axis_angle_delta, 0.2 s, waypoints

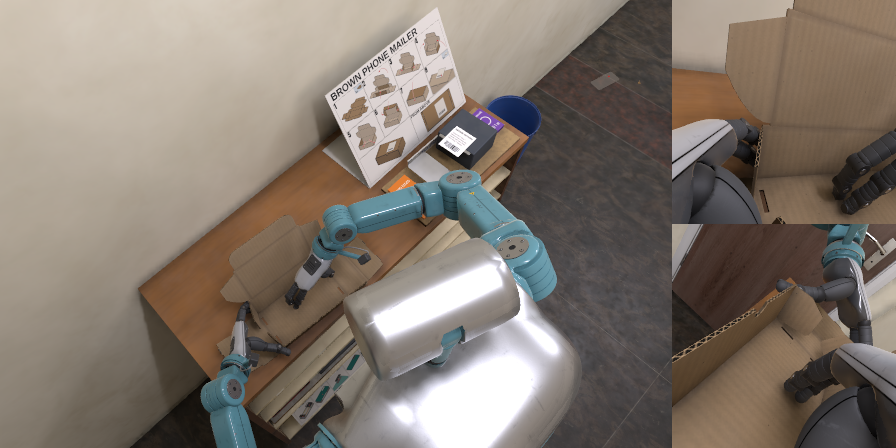R 417 -28 15, 5 3 -100, 4 100 3, 96, tips 16 -13 122, 21 106 124, 4 106 125. L 412 105 30, -14 -81 -57, -99 9 11, 96, tips 11 32 109, 21 -127 109, 3 -117 120. Base. Camera -9 198 1223, 38 -29 -88, -69 -72 -6

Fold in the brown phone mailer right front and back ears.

right position: -0.3 -0.2 -1.3; rotation: -0.81 -0.09 -0.58 0.6; gripper: 8.9; thumb: 0.4 0.6 0.2; index: 0.0 0.0 0.0; middle: -0.1 -0.2 0.2
left position: 0.1 0.1 0.4; rotation: 0.12 0.63 0.76 0.5; thumb: 0.4 -0.9 0.7; index: 0.0 0.7 0.4; middle: 0.1 0.8 0.2
base: 0.0 0.0 0.0
